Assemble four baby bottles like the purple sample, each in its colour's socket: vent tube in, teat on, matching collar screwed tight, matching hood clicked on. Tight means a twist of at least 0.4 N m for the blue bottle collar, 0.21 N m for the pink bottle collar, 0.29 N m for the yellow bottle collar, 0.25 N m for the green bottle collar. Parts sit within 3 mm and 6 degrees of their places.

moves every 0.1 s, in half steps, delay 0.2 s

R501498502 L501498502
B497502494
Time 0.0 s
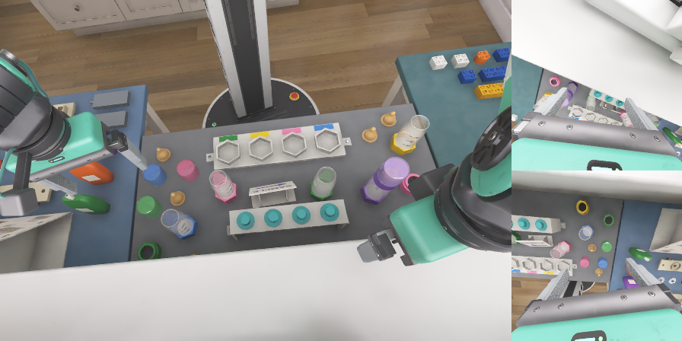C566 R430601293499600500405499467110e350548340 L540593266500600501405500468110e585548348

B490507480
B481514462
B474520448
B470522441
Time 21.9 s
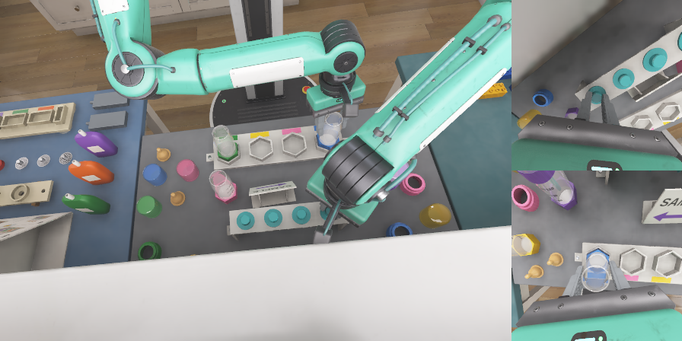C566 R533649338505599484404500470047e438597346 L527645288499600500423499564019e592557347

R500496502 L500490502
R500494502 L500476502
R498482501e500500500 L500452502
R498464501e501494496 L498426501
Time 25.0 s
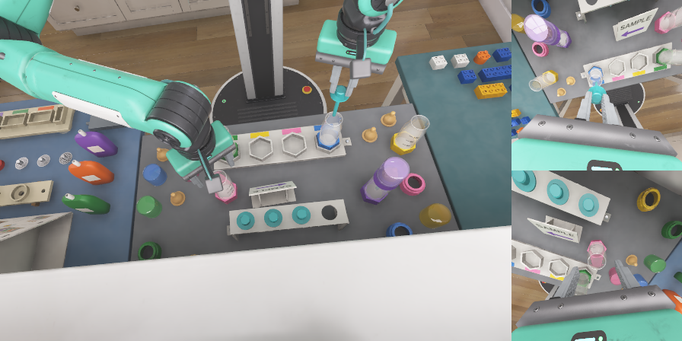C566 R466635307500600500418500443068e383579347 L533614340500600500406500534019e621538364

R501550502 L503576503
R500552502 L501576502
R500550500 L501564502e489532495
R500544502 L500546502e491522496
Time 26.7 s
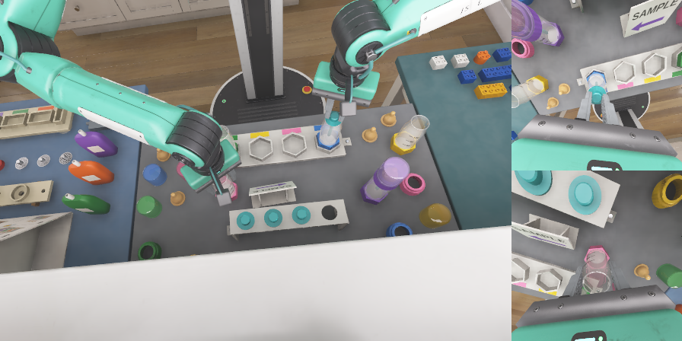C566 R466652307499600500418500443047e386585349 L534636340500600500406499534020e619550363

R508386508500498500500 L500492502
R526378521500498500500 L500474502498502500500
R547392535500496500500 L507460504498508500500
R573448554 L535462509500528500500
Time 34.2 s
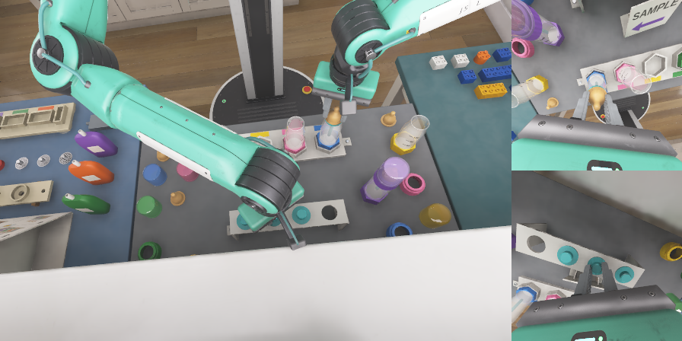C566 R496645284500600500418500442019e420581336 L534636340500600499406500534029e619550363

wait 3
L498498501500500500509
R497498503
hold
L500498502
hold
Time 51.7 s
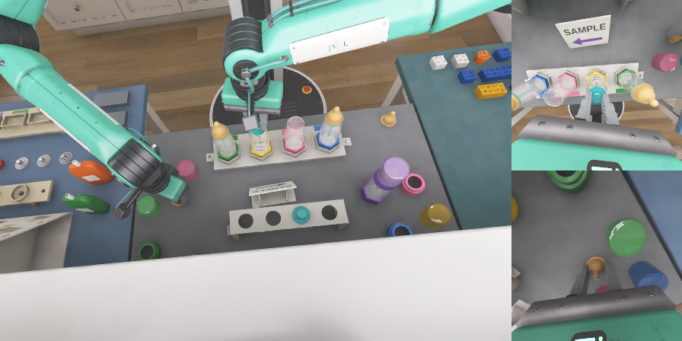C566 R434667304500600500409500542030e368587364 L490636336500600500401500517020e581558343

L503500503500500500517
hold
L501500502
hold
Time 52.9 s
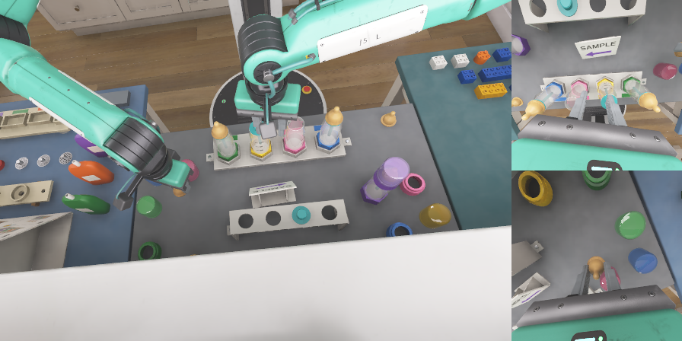C566 R443651306500600499405500530027e368583361 L500629326500600500401500517037e588553345

R609436550500462500500 L542502389
R602436563500462500500 L525506385
R595436573502464500500 L514512388
R588440584502466500500 L506526419
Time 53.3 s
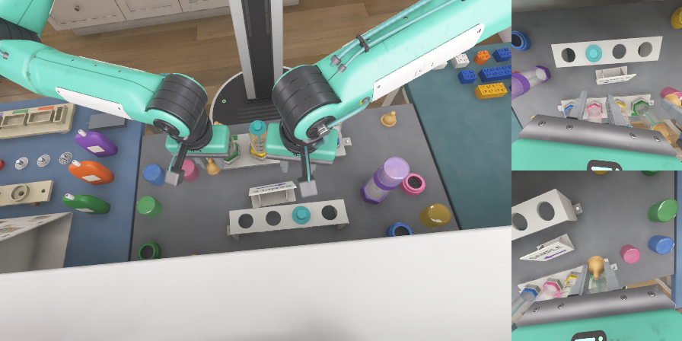C566 R464638313500600500400500507027e380582351 L510630306500600501401499517037e592551346

R581450587500470500500 L504534452
R564476572500476500500 L501524480e478514497
R543502550500484500500e540518496 L501508496e490500498
R522510528
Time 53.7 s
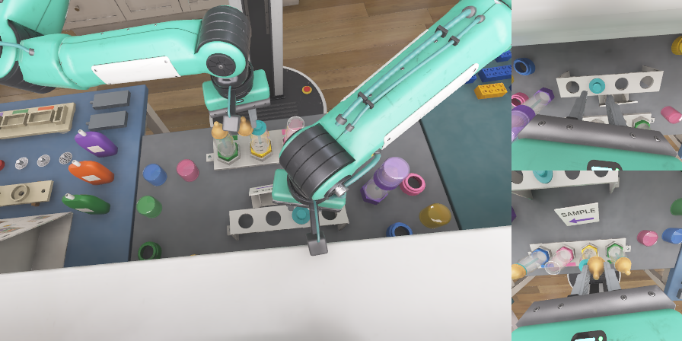C566 R485625332500600500402500479027e393581343 L513636287500600501401499517037e584555344

R506504510502498499500
hold
hold
hold
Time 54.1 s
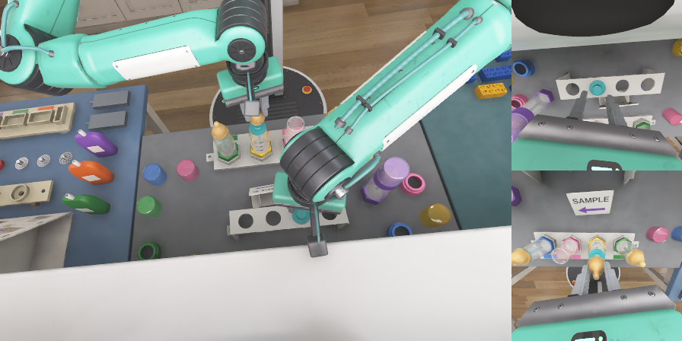C566 R489627336500600501403500474027e399583342 L513636287500600500401500517037e583555343

hold
L500498502
L497498503
hold
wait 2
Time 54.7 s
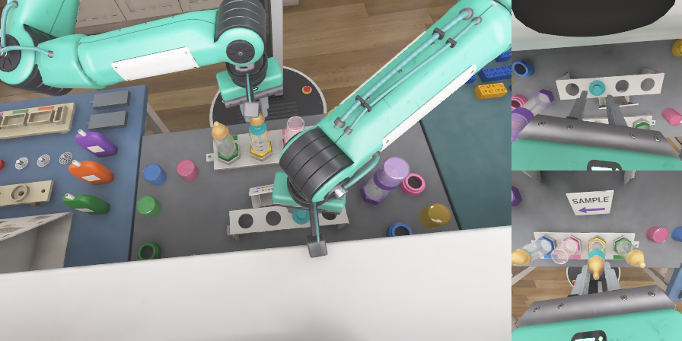C566 R489627336500600501403500474027e398583342 L512636287500600500401500517037e583555343

R501516502 L500514502
R502532500498500500500 L498528501
R502536500 L500536502
R500530502 L500532502
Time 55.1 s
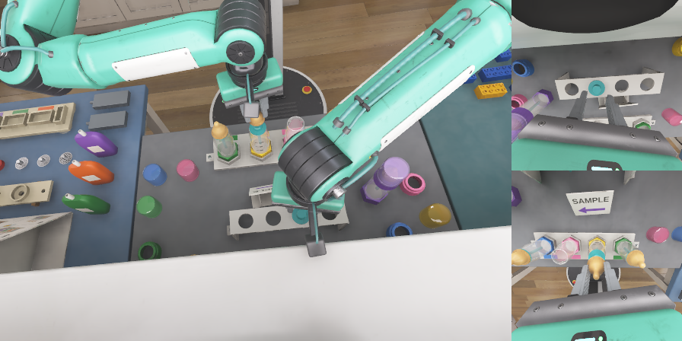C566 R489628336500600501403500474027e398584343 L512637287500600500401500517037e582556343

R500524502 L501524504
R500516502 L501512502
L502502500
L500500502
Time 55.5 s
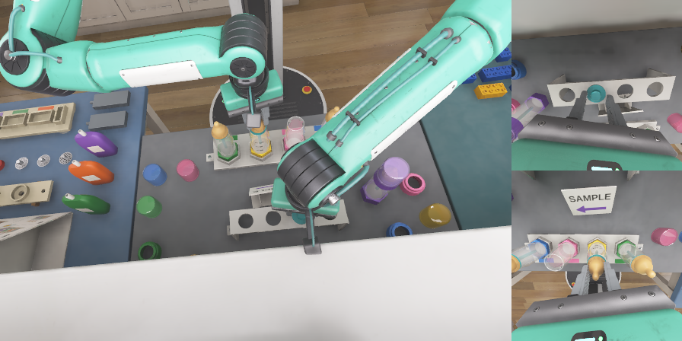C566 R489635336500600501403500474027e398586344 L512645287500600500401500517037e581560344

L500498502498500500479
hold
L501498502500500500500
hold
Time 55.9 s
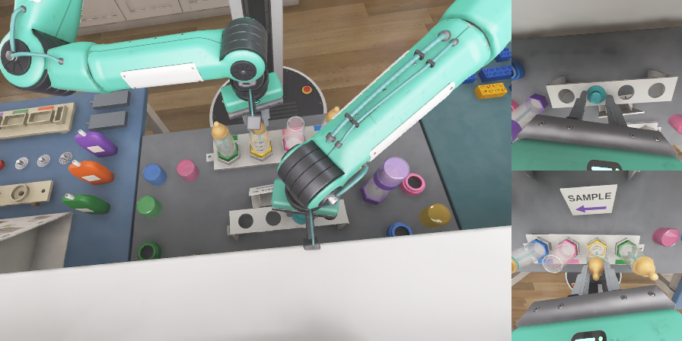C566 R489636336500600501403500474027e398586344 L512645287500600500401500517035e581560344

hold
L500498502500500500495
hold
hold
R501500502500500500516
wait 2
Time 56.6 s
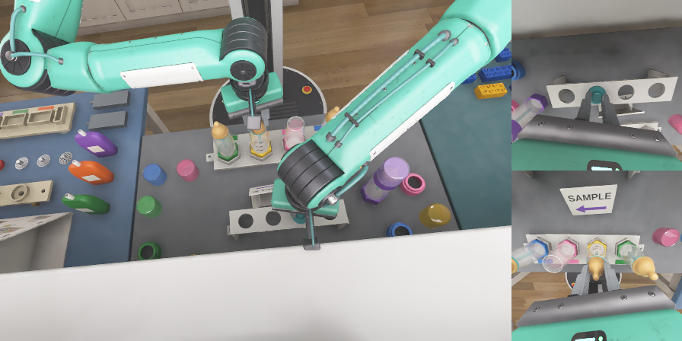C566 R489636336500600500403500474027e398586344 L512645287500600500401500517019e581560344

R500498502
L501490502
R500496502 L501476502
R500484502 L500452502
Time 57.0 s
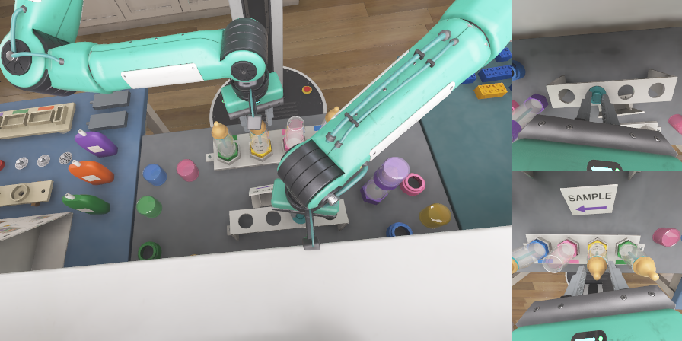C566 R489636336500600501403500474043e398586344 L512645287500600500401500517019e581560344

R500464502 L500428502e508460494
R500434500498500501500 L500408502e512450495
R497400495496502499500 L501396504e512448495
R486404474494504499500e485430469 L507392520e526446502
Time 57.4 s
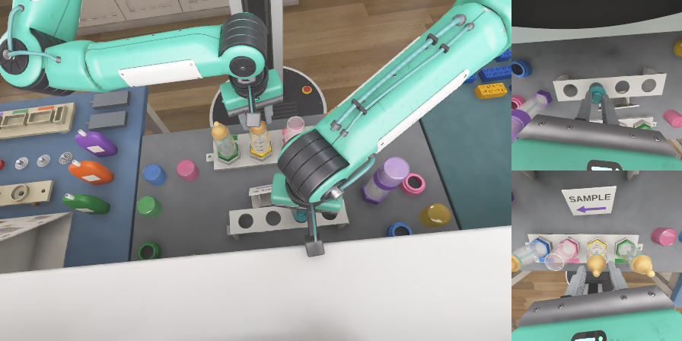C566 R489633336500600500403500474043e398585344 L512636287500600500401500517019e583555343

R466446438490506498500e463432482 L515392545e545446511
R453496410490506498525 L525414574e559458521
R445534398488506497500 L532452603e574476533
R444556393486508499500 L527484622e568486534
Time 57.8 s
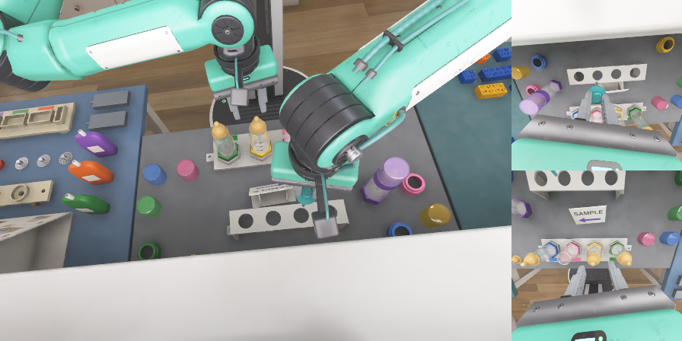C566 R486616329501600495403500477043e394573339 L514614291500600499401500517019e590543344

R444562393486508499500 L510496631
R443562393486508497500 L488502631
R443562393486506497500 L467506630
R443564393486506499500 L462518608
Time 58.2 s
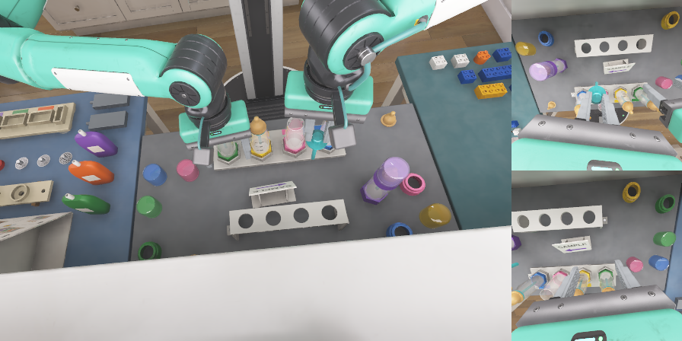C566 R474626307502599487402500482068e385573343 L519608315500600499401500517019e604539351

R443562393484508498500 L471534573e485522492
R443562393486508499500 L486534540e489520495
R444562393486506499500 L496518517e496510499
R452556405488504499500e521522497 Le498504500
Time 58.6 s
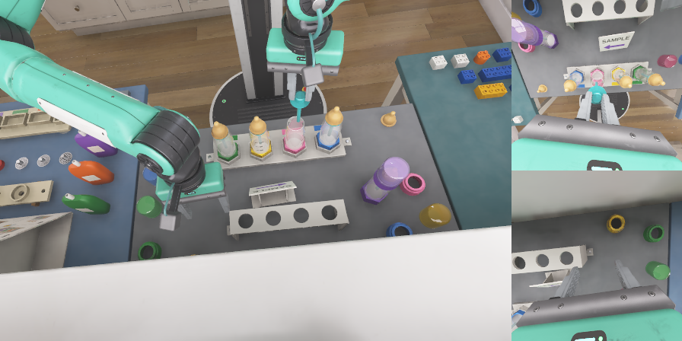C566 R463637286503598479401500486068e383575345 L513610335500600499401500517019e604542351

R462542429490504499500
R475528459
R490508483 L500496502
hold
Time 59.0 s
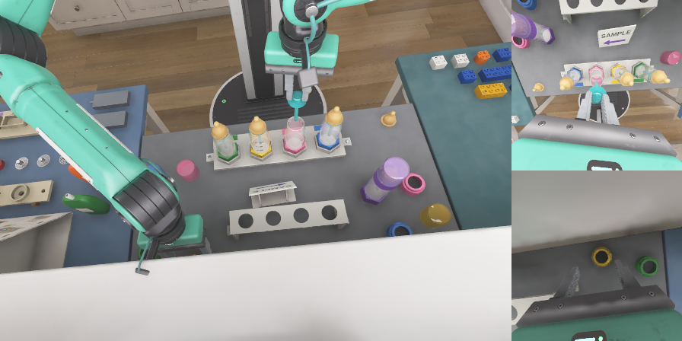C566 R451651264503596471400500491068e386578345 L512614338500600500401500517019e603543351

R501498502
hold
hold
hold
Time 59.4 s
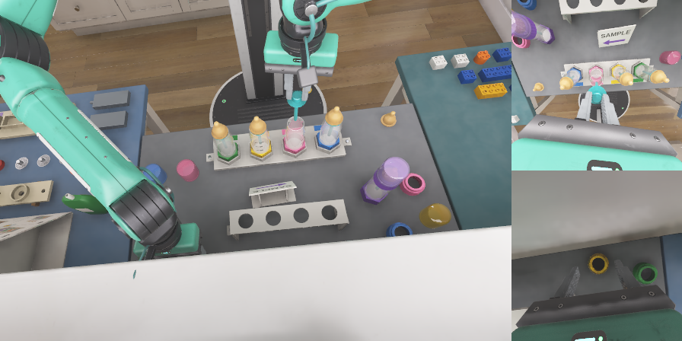C566 R449652261502595469400500491068e387578345 L512614338500600500401500517019e603543351

hold
L501500502
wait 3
R500522502 L502526500
R502548500 L504554501
R501562502 L504574501
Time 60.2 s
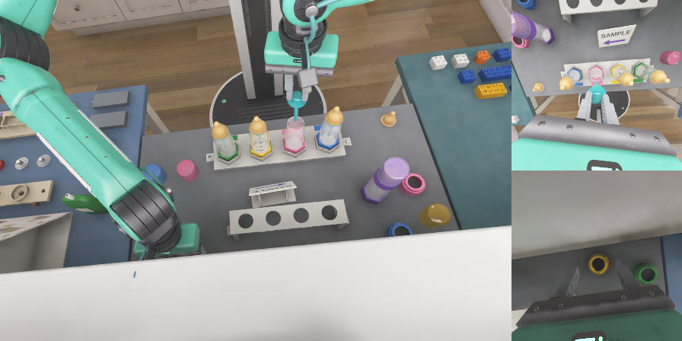C566 R449652261502595469400500491068e387578345 L512614338500600500401500517019e603543351

R500556500 L501578502
R500540502 L500564502e490532499
R500518502498500500476 L500546502
L501528502
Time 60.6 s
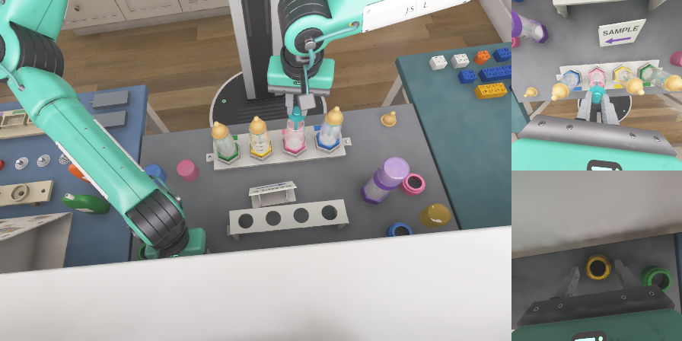C566 R449664261502595470400500491068e391583345 L512628338500600500401500517019e602552351

R501500504500500500500 L501516502
R501498502 L502506500
L501502502
hold
